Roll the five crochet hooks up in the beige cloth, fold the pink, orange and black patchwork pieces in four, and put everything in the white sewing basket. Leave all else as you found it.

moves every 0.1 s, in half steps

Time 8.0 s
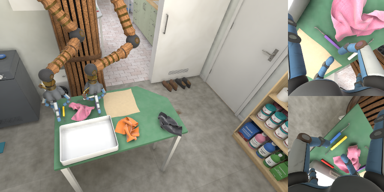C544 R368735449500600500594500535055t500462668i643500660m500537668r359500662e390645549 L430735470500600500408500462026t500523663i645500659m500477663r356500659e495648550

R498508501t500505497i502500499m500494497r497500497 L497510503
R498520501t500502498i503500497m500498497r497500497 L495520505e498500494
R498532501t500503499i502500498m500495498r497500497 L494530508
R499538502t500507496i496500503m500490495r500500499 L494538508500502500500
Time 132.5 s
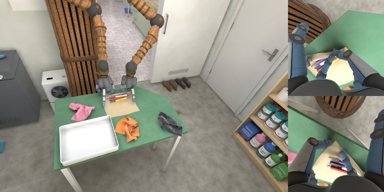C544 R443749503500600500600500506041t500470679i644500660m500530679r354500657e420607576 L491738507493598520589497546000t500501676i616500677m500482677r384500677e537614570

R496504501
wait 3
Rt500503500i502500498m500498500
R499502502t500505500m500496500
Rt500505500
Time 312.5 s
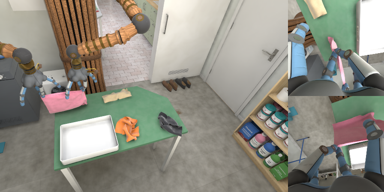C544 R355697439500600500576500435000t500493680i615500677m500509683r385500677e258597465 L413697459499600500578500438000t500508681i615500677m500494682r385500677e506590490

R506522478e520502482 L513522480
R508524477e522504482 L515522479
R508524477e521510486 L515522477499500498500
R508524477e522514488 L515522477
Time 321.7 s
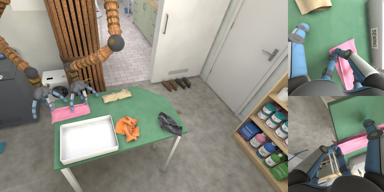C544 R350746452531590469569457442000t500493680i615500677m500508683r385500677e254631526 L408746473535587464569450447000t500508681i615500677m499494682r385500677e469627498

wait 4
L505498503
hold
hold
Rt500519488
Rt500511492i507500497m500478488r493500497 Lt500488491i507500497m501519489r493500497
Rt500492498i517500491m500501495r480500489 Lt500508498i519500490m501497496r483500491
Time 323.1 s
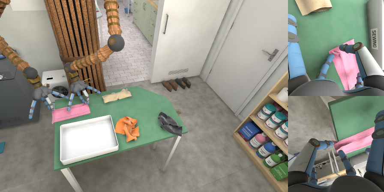C544 R349746452531590469569456442036t500471679i641500661m500528679r360500662e254631526 L408746473535586464569450447036t500531680i642500661m500475678r357500660e470627498

Rt500499500m500502499 Lt500499499
Rm500499500 Lm500497502
Rr497500497 Lm500496502
R501498502 L501498502m500496502
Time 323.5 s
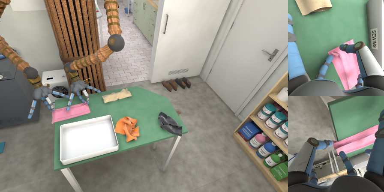C544 R350746452531590469569456442040t500470679i646500657m500530679r357500661e254631526 L408746473535586464569450447038t500530679i645500657m500472677r354500657e470627498

R501496502 L501496504
R501494504 L501496504m500496502
R499494504 L499496504m500496502
R499492504r496500496 L499494504
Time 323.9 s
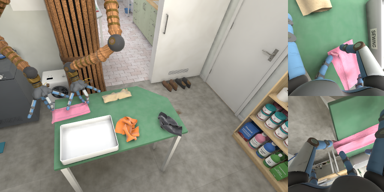C544 R349745452531590469569456442040t500470679i646500657m500530679r357500660e254631527 L408745474535586464569450447041t500530679i646500657m500469679r354500657e470627497

R499490504 L497492505
R497490505 L500488506m500499501
R495486505501498502500r497500497 L502484506503498503500m500502499
R495480505502494501500e481476468 L504480507503496505500m500503499
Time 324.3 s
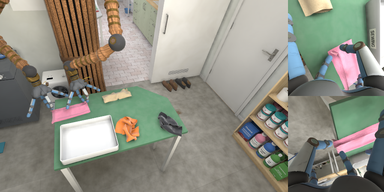C544 R348742453531590470570457443040t500470679i646500657m500530679r357500661e252629527 L408743475534587466570452448042t500530679i646500657m500468680r354500657e471626497

R497476503502492501500e477468454 L506472507505494509500
R496474499503490503500r497500497e479468452 L508468506508492512500
R496472499505488503500e481466451 L512464505508492514500e546476496
R496470499505486503500 L516464506508490514500
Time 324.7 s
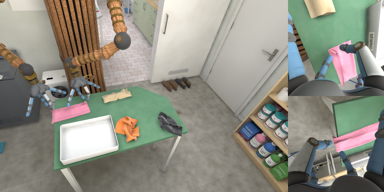C544 R347737452531592475575460447040t500470679i646500657m500530679r359500662e247622517 L409736476528592472577461449040t500530679i646500657m500470679r354500657e480622497

R495476495505486503500r497500497 L529462500508488514500
R494482493504486501500 L545462496509486512500
R494490491504484499500r497500497 L562460492508484512500
R493494489503484497500r497500497 L573458487508482512500
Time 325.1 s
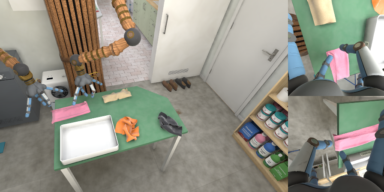C544 R346734450533592482581462455040t500470679i646500657m500530679r360500663e244614506 L420727475521596480586472457040t500530679i646500657m500470679r354500657e495616500

R494496487503484497500r497500497 L579456485508482512500
R492496488503484497500r494500494 L581456484508482512500
R493496489503484495500 L581456484508480512500
R492496488503484495500 L579456485507480511500
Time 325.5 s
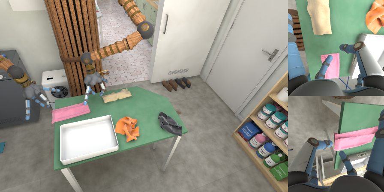C544 R344734447538592488585461464040t500470679i646500657m500530679r360500663e244605493 L437718471514598488593483469040t500530679i646500657m500470679r354500657e515607508

R492498488503482497500e510456431 L581458484505480511500
R492496488503482497500e514460436 L579458485506480513500
R492498488504482493500e515462440 L581460484507480511500
R494502487503482489500e521464438 L576462484506480509500
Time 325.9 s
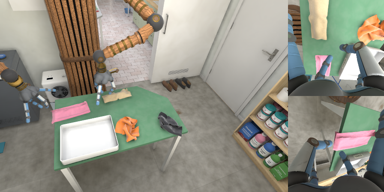C544 R343734444543590496587458475040t500470679i646500657m500530679r360500663e246597480 L454709467507600494598492483040t500530679i646500657m500470679r354500657e530597519

R495504489501482489500e522468444 L565470487504482507500
R495504491501484489500e520478457 L553476488503484503500
R494504491501486489500e512498482 L547480489503484503500
R494506491501484487500e499532525 L549478489501482504500
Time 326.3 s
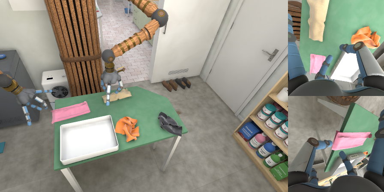C544 R342735442550587503586451485040t500470679i646500657m500530679r360500663e249592472 L465704464504600497600496496040t500530679i646500657m500470679r354500657e537592526

R497508490500480485500e491566565 L557474487501480504500
R500506492502480483500e498580575 L561474488503480503500
R495506491501480481500e509572558 L562472485503480503500
R495508489500480484500 L560474486503480503500
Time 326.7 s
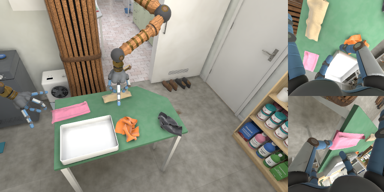C544 R341737440560579512580440497040t500470679i646500657m500530679r360500663e248606486 L478698461501600499599499511040t500530679i646500657m500470679r354500657e542588532

R500508492499484488500 L546482487503486503500
R501504496500490492500 L529490492501492502500
R500500500 L512496499500496500500
hold
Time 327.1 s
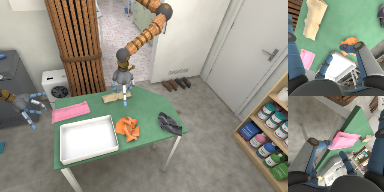C544 R341737438563576516577436502040t500470679i646500657m500530679r360500663e251612489 L484696459500600500599500517040t500530679i646500657m500470679r354500657e544586535

hold
hold
R502504501499498498500
R504510499498496494500
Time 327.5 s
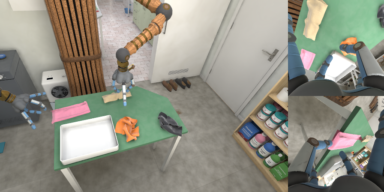C544 R341738438564575517576435503040t500470679i646500657m500530679r360500663e251613489 L483696460500600500599500517040t500530679i646500657m500470679r354500657e543586535

R507518496498494486500
R510526497499490482500
R512532497499488480500
R513534494498488478500
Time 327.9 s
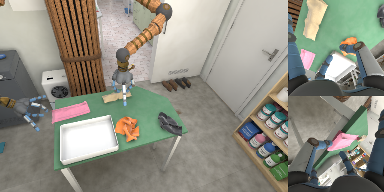C544 R343743437571567521567426508040t500470679i646500657m500530679r360500663e259624491 L483696460500600500599500517040t500530679i646500657m500470679r354500657e543586535

R513534494500488477500
R514534496498488478500
R516530498497490482500
R517526502498494486500
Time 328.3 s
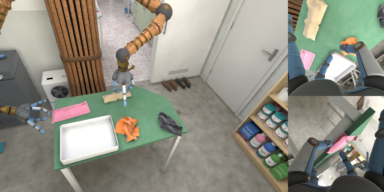C544 R347751436580554528552416515040t500470679i646500657m500530679r360500663e276635487 L483696459500600500599500517040t500530679i646500657m500470679r354500657e543586535

R518520504497496490500
R520514505498496492500
R521508507
R521506507498500499500e514502492 L499498502
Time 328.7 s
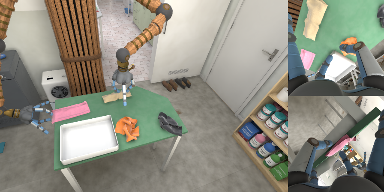C544 R351754437582550529547413516040t500470679i646500657m500530679r360500663e286639484 L483696460500600500599500517040t500530679i646500657m500470679r354500657e544586535

R519502507
R519498509
R519498509
R517498508
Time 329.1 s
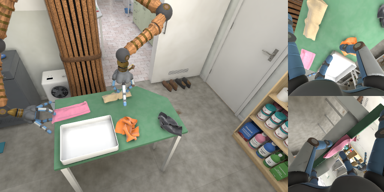C544 R355754439582550528547413517040t500470679i646500657m500530679r360500663e285639485 L483696460500600500599500517040t500530679i646500657m500470679r354500657e543586535

R510498506
R507498504
hold
hold
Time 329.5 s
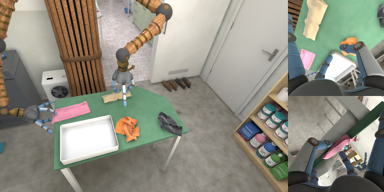C544 R357754439582550528547413517040t500470679i646500657m500530679r360500663e285639486 L483696459500600500599500517040t500530679i646500657m500470679r354500657e543586535

hold
R501496504t500505500m500495500
R503496505
R503496503t500505500m500495500
R501496502t500505500m500495500
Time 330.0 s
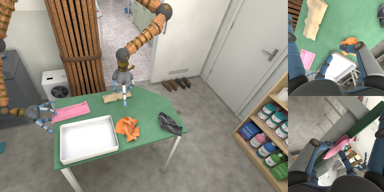C544 R357754439582550528547413517031t500475679i646500657m500526679r360500663e285639486 L483696460500600500599500517040t500530679i646500657m500470679r354500657e543586535

R496496501t500505500m500495500
R496494501t500505500m500495500
R496494501t500505500m500495500
R496494501t500505500m500495500
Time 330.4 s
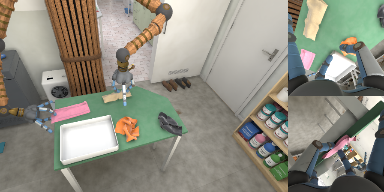C544 R356753439582550528547413517019t500481679i646500657m500520679r360500663e284639486 L483696459500600500599500517040t500530679i646500657m500470679r354500657e543586535

R494494502t500505500m500494500
R494494502t500505500m500494500
R496496501t500505500m500494500
R496496499t500506500m500494500
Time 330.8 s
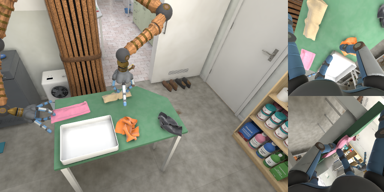C544 R355752439582550528547413517009t500486679i646500657m500515679r360500663e283639486 L483696460500600500599500517040t500530679i646500657m500470679r354500657e543586535

R496494499t500506499m500494499
R496494501t500506499m500493499
R497494503t500506500m500492501
R496496501t500506500m500491500
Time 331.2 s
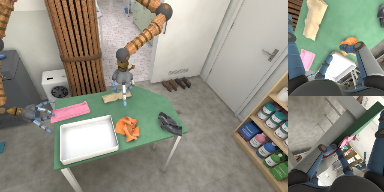C544 R354752438582550528547413517000t500491680i646500657m500511682r360500663e282638487 L483696459500600500599500517040t500530679i646500657m500470679r354500657e543586535

Rt500507500m500493497
Rt500510494i497500503m500482492r496500496
Rt500516489i493500506m500472485r499500500
Rt500519486m500465481r504500503
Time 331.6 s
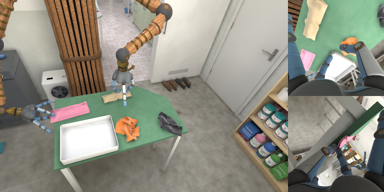C544 R354751438582550528547413517000t500492682i644500659m500510684r360500663e282638486 L483696459500600500599500517040t500530679i646500657m500470679r354500657e543586535

Ri492500506r506500505
Ri492500506m500468481r508500506
Ri492500506r508500506
Ri492500505r507500504
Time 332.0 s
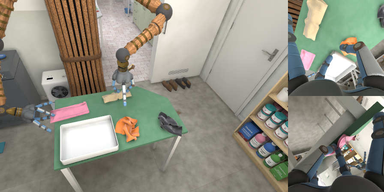C544 R354751438582550528547413517000t500491681i634500667m500508683r368500669e282638486 L483696459500600500599500517040t500530679i646500657m500470679r354500657e543586535

Ri492500505
Ri492500505r502500501
R497494503501500502500i492500505r506500503
R494490502499500504500i491500505r507500504
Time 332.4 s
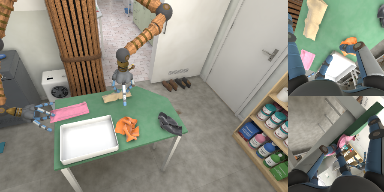C544 R354751438582550528547413517000t500491681i626500672m500508683r372500671e282638487 L483696459500600500599500517040t500530679i646500657m500470679r354500657e543586535

R489486497498500507500
R484482496496500509500i495500502r505500502e468478496
R482478496496500509500i496500501
R481476497497500511500i497500501r503500501
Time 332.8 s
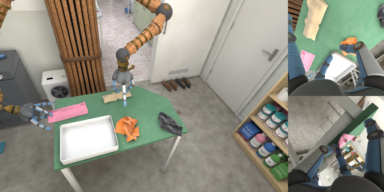C544 R351749437579555528552416518000t500491681i618500676m500508683r380500676e274634488 L483696460500600500599500517040t500530679i646500657m500470679r354500657e543586535

R482476496495500512500r503500501
R482476496495500512500
R482474496495500512500
R485474498495500514500
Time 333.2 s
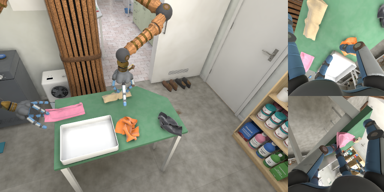C544 R347743436573564525560423522000t500491681i616500677m500508683r384500677e265627489 L483696459500600500599500517040t500530679i646500657m500470679r354500657e543586535

R487474497495500514500e467460484
R487472497495500514500
R485472498495500514500
R485474498495500514500
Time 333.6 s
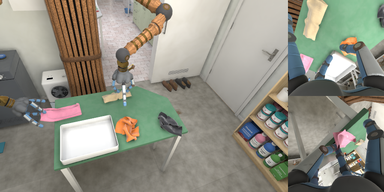C544 R343738434565572522568431524000t500492681i616500677m500508683r384500677e257618486 L483696459500600500599500517040t500530679i646500657m500470679r354500657e543586535

R487472497495498514500
R487472497495498514500
R489472499496500516500
R491472498494500516500
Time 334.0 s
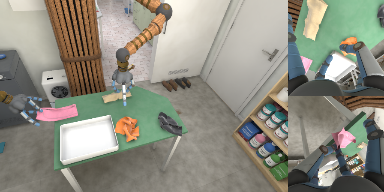C544 R340733433557580520575440527000t500492681i616500677m500508683r384500677e251608482 L483696459500600500599500517040t500530679i646500657m500470679r354500657e543586535

R492472500493500519500e486452473
R492470500493500519500e488462480
R492472500495500518500e493470483
R494476500496500518500e497472482
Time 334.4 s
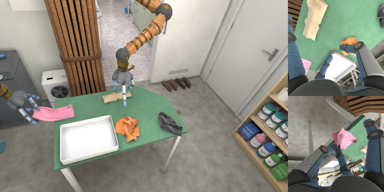C544 R338728433547587516582451529000t500492681i616500677m500509683r384500677e248599479 L483696459500600500599500517040t500530679i646500657m500470679r354500657e543586535

R496482501495500514500e499484488
R499488502496498507500e499496498
R499492502499500504500e500502500
Re503502497
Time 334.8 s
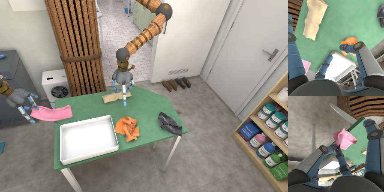C544 R337725432539591513586459531000t500492681i616500677m500509683r384500677e247596478 L483696459500600500599500517040t500530679i646500657m500470679r354500657e543586535

R501498502500500500500
hold
R501500502
hold
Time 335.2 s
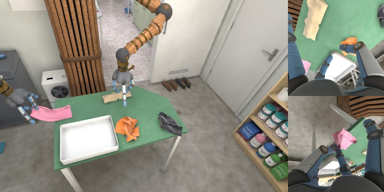C544 R337725432539591514586459530000t500492681i616500677m500509683r384500677e247597478 L483696459500600500599500517040t500530679i646500657m500470679r354500657e543586535

hold
hold
R503496503499500502500
R508492506497500505500
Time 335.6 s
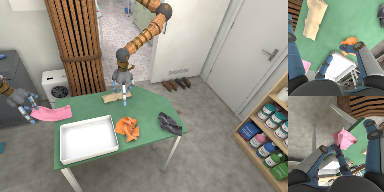C544 R337725432538591513586459530000t500492681i616500677m500509683r384500677e247596478 L483696459500600500599500517040t500530679i646500657m500470679r354500657e543586535

R517488510496500509500e508492483
R524486512495500514500e512498482
R526484514494500516500e513508488
R526484514494500516500e514506484
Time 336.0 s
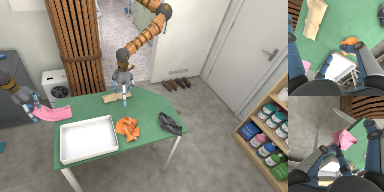C544 R341722434530595510589468532000t500492680i616500677m500509683r384500677e248596475 L483696459500600500599500517040t500530679i646500657m500470679r354500657e543586535

R528482513494500516500
R528484513494500516500
R528488513494500516500
R529492515494500516500
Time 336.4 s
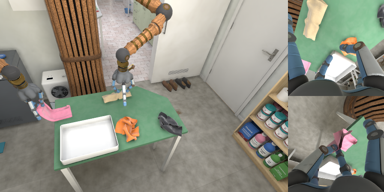C544 R347719436517598505593482533000t500493680i616500677m500509683r384500677e252596470 L483696459500600500599500517040t500530679i646500657m500470679r354500657e543586535

R531494516495500518500
R531498516495500518500
R531502516494500516500
R531504514494500516500
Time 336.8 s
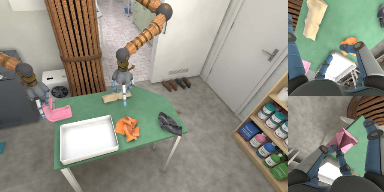C544 R353719439505600501594495533000t500493680i616500677m500509683r384500677e260599464 L483696459500600500599500517040t500530679i646500657m500470679r354500657e543586535

R531504514495500518500
R529504515495500518500
R529506517494500516500
R529508515494500516500
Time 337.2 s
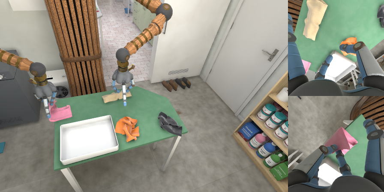C544 R359721442492600497594509533000t500493680i616500677m500509683r384500677e271603457 L483696459500600500599500517040t500530679i646500657m500470679r354500657e543586535

R526512514494500516500
R525516514495500514500
R524518512495500514500
R524518512495500514500
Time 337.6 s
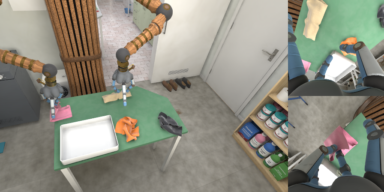C544 R364724444482598494593519532000t500493680i616500677m500510684r384500677e283609453 L483696460500600500599500517040t500530679i646500657m500470679r354500657e543586535

R523518510493498514500
R524518512493500514500
R524518512495500514500
R523518510495500514500
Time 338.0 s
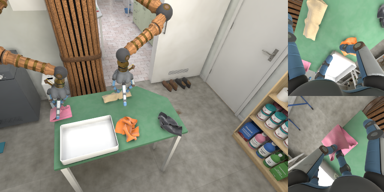C544 R370729446471595490590531531000t500493680i616500677m500510684r384500677e295614451 L483696460500600500599500517040t500530679i646500657m500470679r354500657e543586535

R522520511494500516500
R520522511494500516500
R520524511495500514500
R517524510495500514500
